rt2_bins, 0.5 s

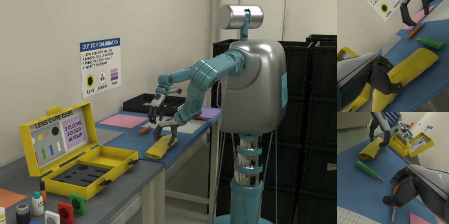R 461 133 893, 0 0 -100, 17 99 0, 44, tips 15 18 124, 21 76 125, 4 76 125. L 325 350 863, 19 0 -98, -98 0 -19, 36, tips 16 -20 124, 21 -70 125, 5 -71 125. Base. Camera -371 1905 1462, 38 -89 -26, -92 -40 1

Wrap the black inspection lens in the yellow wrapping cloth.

0 128 128 128 128 128 128 138 128 128 128 128 128 128 128 128 128 119 128 128 127 67 128 199 128 130 128 128 127 128 128 127 128 128 128 128
